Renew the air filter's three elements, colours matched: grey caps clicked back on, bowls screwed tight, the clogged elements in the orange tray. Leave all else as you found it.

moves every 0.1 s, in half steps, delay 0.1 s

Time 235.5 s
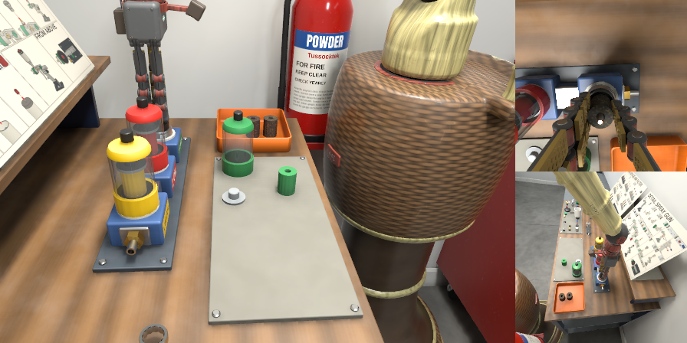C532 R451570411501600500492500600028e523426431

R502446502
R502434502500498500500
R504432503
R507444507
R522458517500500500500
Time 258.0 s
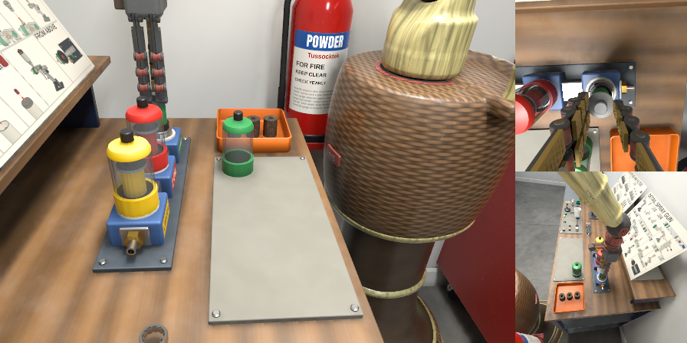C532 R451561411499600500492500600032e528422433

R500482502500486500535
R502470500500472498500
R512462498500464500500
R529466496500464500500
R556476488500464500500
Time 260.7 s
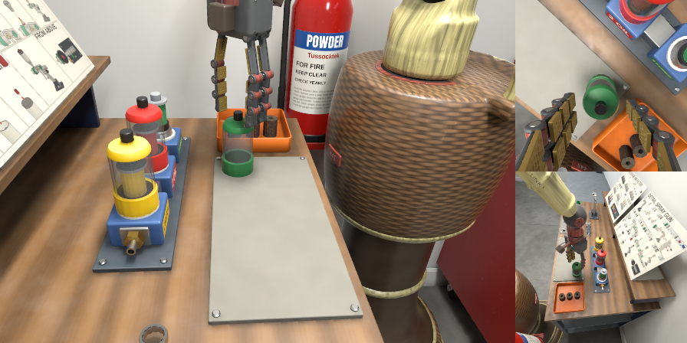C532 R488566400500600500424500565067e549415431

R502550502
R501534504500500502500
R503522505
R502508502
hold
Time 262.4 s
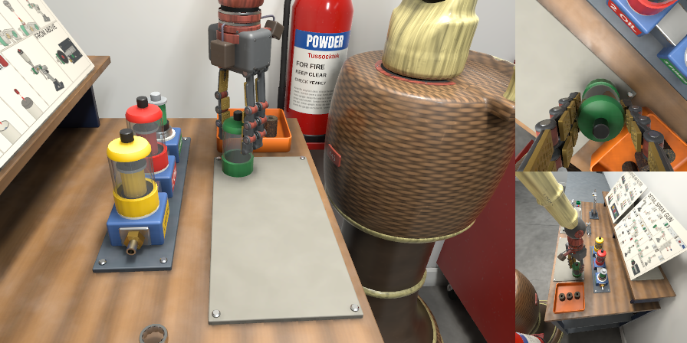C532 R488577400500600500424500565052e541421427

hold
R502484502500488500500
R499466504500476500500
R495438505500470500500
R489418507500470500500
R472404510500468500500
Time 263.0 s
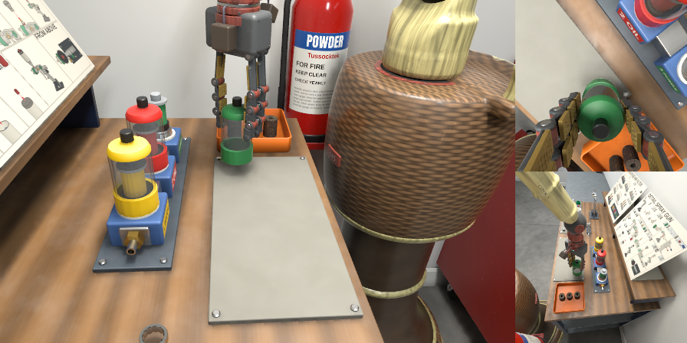C532 R487568400500600500414500551052e545418429

R456402514500468500500
R437408519500470500500
R426418524500470500500
R413434528502470500500
R405450529502470500500
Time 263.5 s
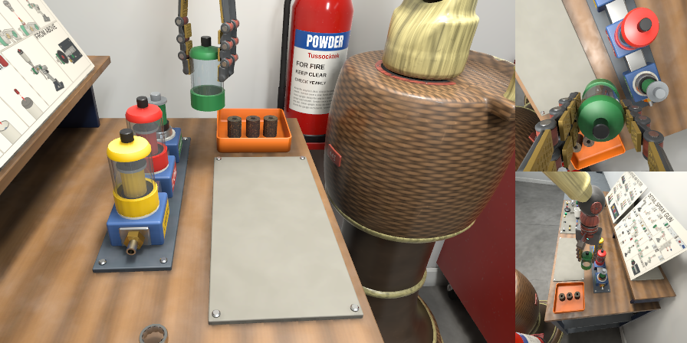C532 R473546404500600499403500525052e550412435

R409476529502470500500
R417494527500468502500
R443506520500468502500
R466506513502472502500
R487504508501482504500
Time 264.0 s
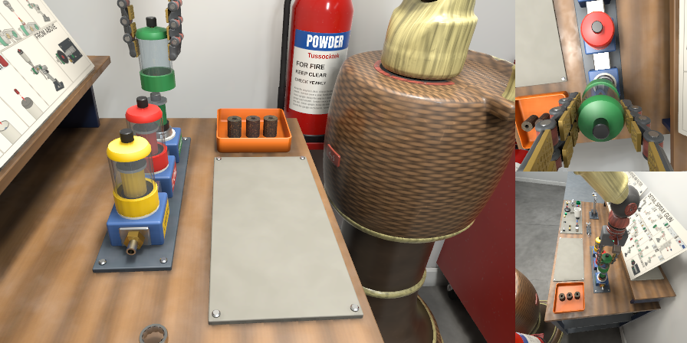C532 R452543410501600500400501497052e537415435

hold
hold
hold
R502506500
R502516502500500498500
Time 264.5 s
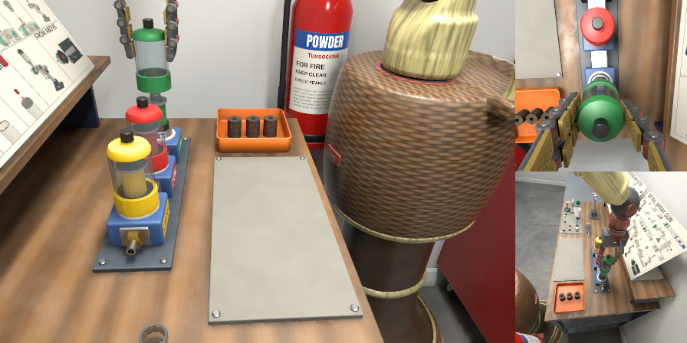C532 R451543411499600500400499492052e536416435

R502532502
R500544502
R502552502
R504554503
R504548503
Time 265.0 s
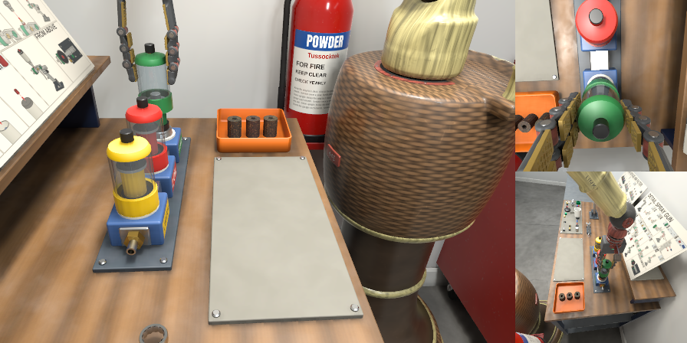C532 R451554410501600500400501492052e531419433

R502538502
R502526502
R502516502
R502510502
R502510502
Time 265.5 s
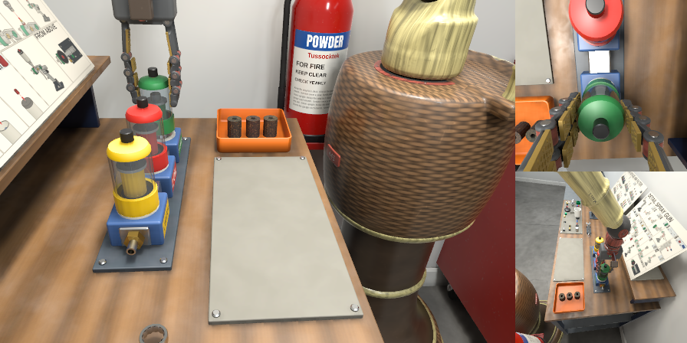C532 R451563410500600500400500492052e526423432

R502506502
hold
hold
R502502502498546500500
R502502502498590500500
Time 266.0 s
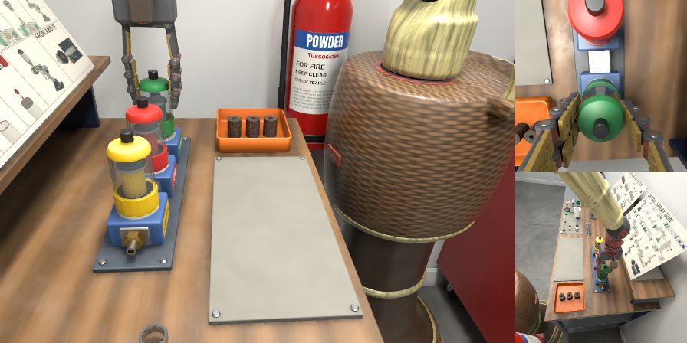C532 R451564411500600500400500494052e526424432

R502502502498612500500
R502502502500614500500
R502502502498614500500
R502502502498612500500
R502502502498612500500
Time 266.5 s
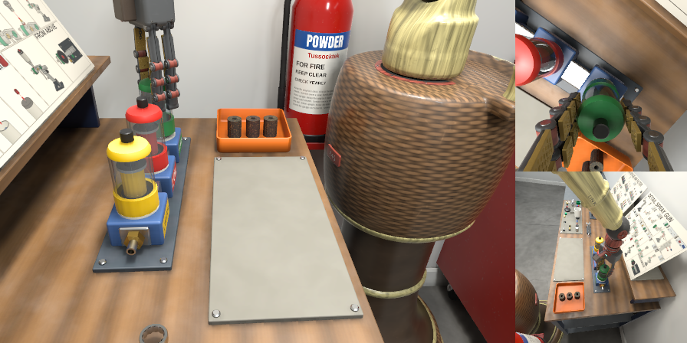C532 R451564411500600500441500581052e526424432

R502502502498614500500
R502502502498614500500
R502502502498614500500
R502502502498614500500
R504502503498614500500
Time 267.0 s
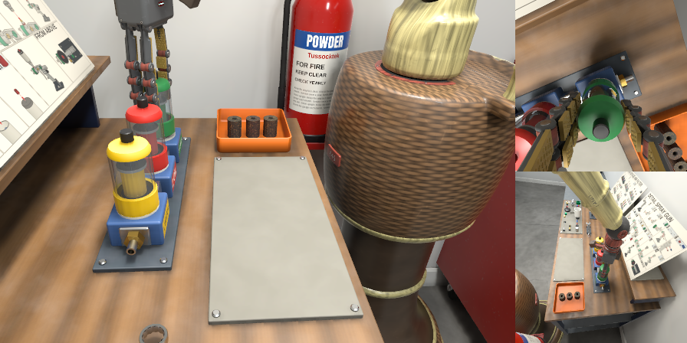C532 R451564411500600501537499593052e526424432

R504502503498614502500
R504502503498612502500
R504502503498612502500
R504502503498614502500
R504502501498614502500
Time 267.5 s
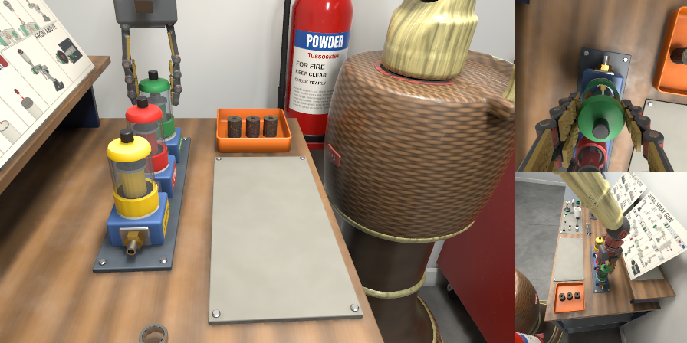C532 R451564410501600500598499518052e526424432

R504502501498614502500
R502502500500614502500
R502502500500606500510
R502502500500568500508
hold
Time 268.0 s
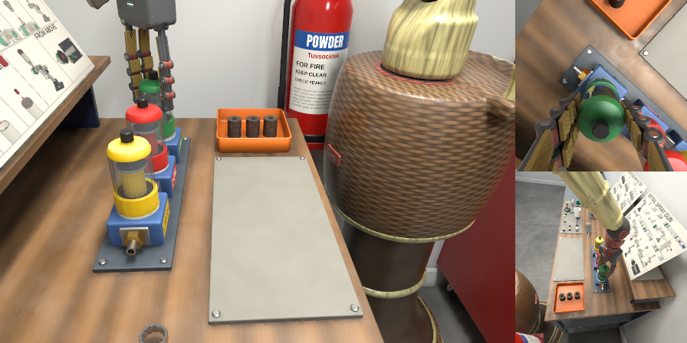C532 R451564410500600500570500429052e526424432

R504502501500506500500
hold
hold
R503496505500492502500
R501496504500454500500
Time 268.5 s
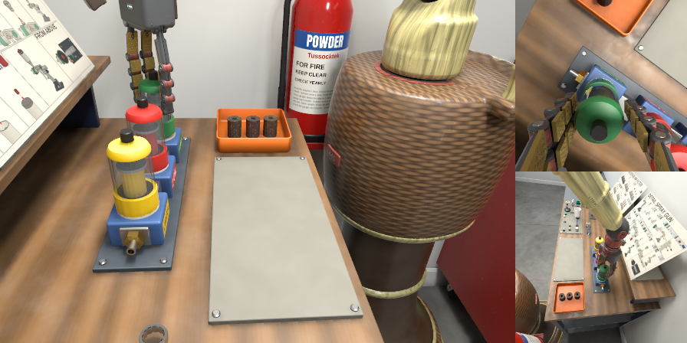C532 R451565410500600500567500426062e526424432

R501496504500412500500
R500496502500390500500
R502498502500386500500
R502498502500386500500
R501496504500386500500
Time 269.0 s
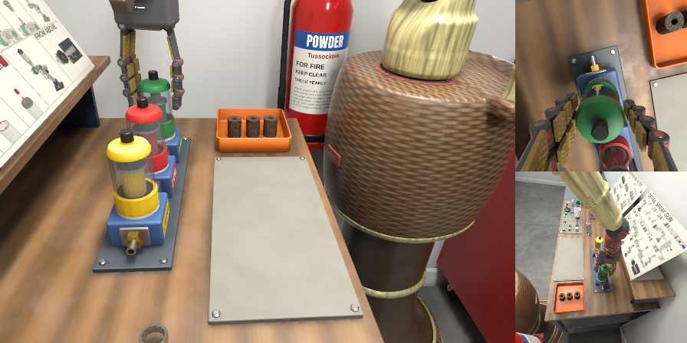C532 R451565410500600500600500499060e526424432

R501496504500386500500
R501496504500386500500
R502498502500386500500
R502498502500386502500
R500498502500386502500
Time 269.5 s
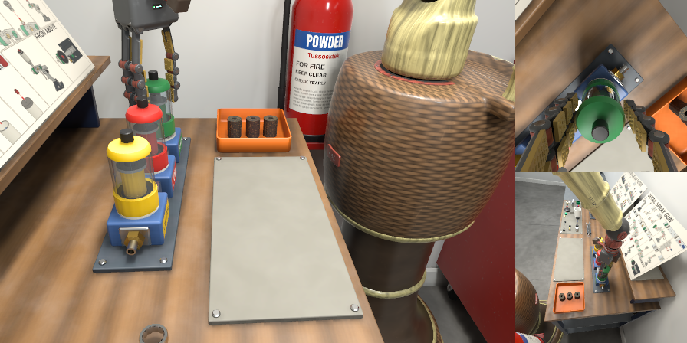C532 R451565410500600500552500586060e526424432

R500496502500386500500
R500496502502386500500
R502496502502386500500
R502498502500386500500
R502496502500388500500
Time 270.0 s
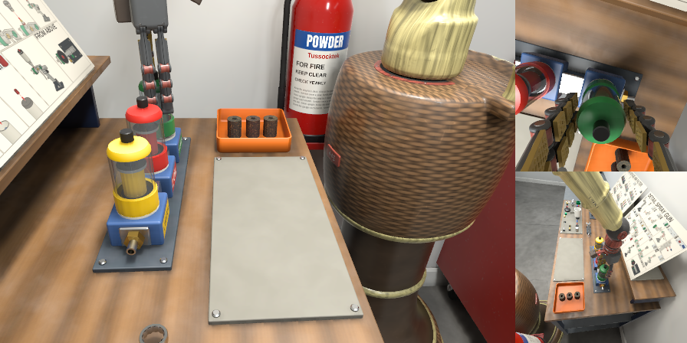C532 R451565410500600500453500588060e526424432

R502498502500388502500
R502498502500386502500
R502498502500386500500
R500496502502386500500
R502496500500386500500
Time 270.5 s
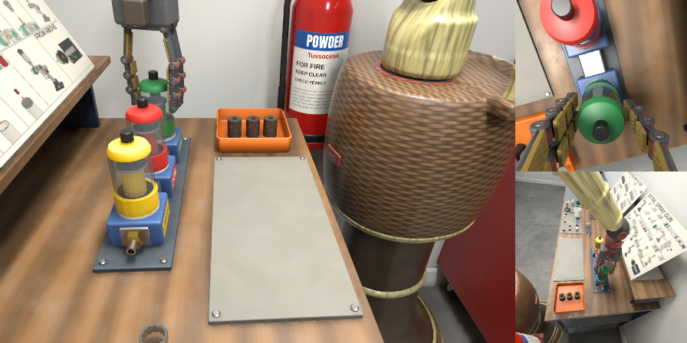C532 R451565410500600500400500505060e525424432

R502496500500386500500
R502496502500386502500
R502498502500386502500
R504498503500386500500
R502496502500394500500
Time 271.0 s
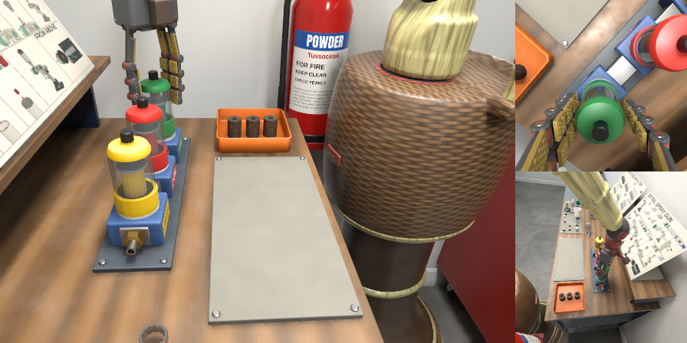C532 R451565410500600500445500417060e526424432

R502496502500432500500
hold
hold
R502496502500500502481
hold
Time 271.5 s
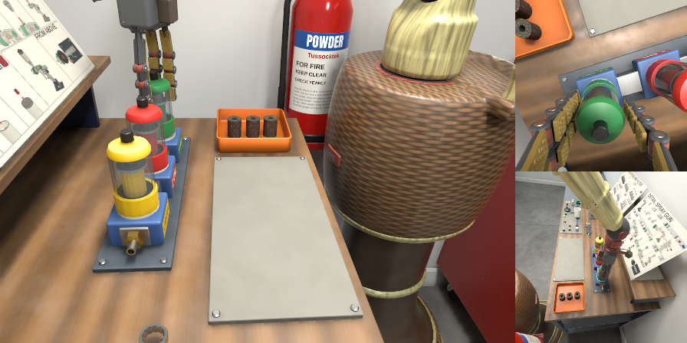C532 R451565410500600500482500402060e525424432

R502498502500500500500
hold
hold
hold
hold
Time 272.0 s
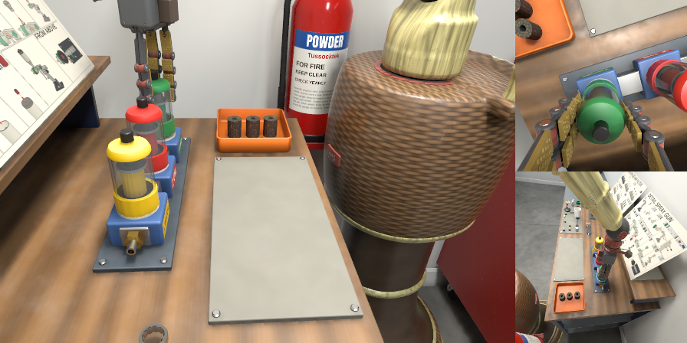C532 R451565410500600500482500402053e526424432

hold
hold
hold
R502498500500546500500
R500498500498592500500
R500498502498614500500
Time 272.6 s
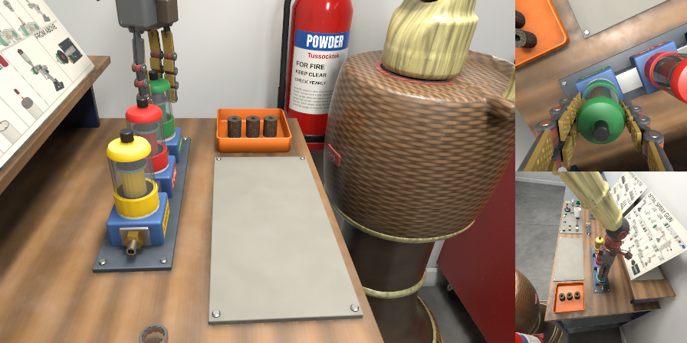C532 R451565410500600500462500407052e526424432

R500498502498614500500
R502498502498616500500
R502498502498616500500
R502498502498614500500
R502498502498614500500
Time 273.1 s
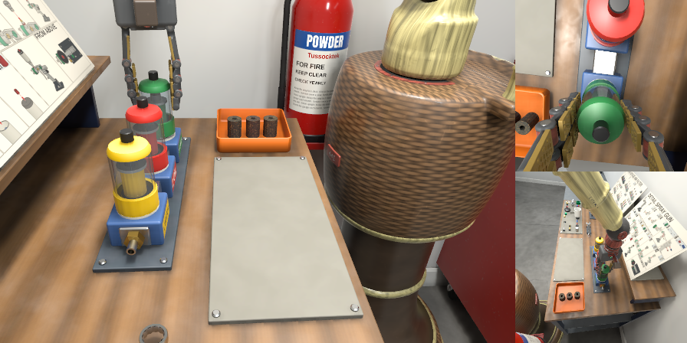C532 R451565410500600500401500486052e525424432

R502498502500614500500
R502498502500614500500
R504498503498614500500
R504498503498614500500
R504498503498614500500
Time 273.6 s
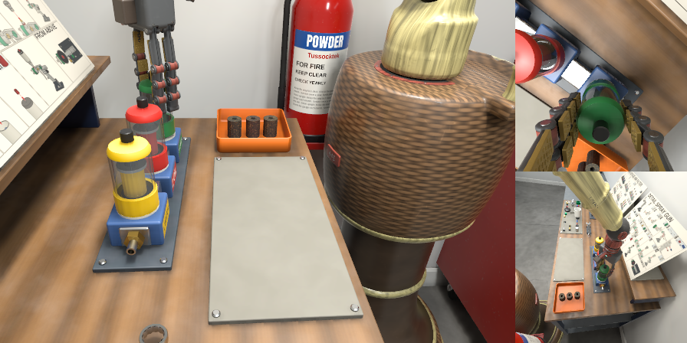C532 R451565410500600500437500578052e525424432

R504498503498614500500
R504498503498614500500
R504498503498614500500
R504496503498614500500
R504496501498614500500
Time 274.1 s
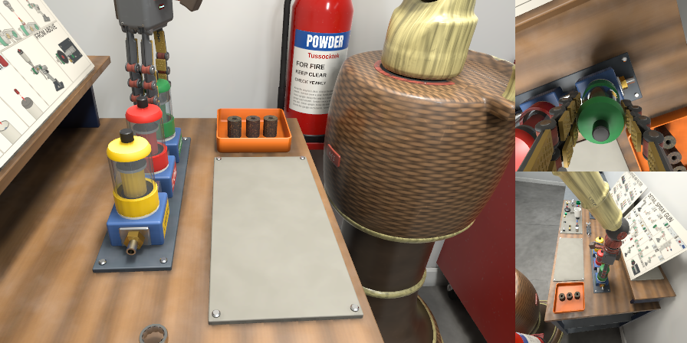C532 R451565411500600501534500594052e526424432

R504496501498614500500
R504496501498614500500
R504496501498614500500
R504496501498614502500
R504496501498614502500
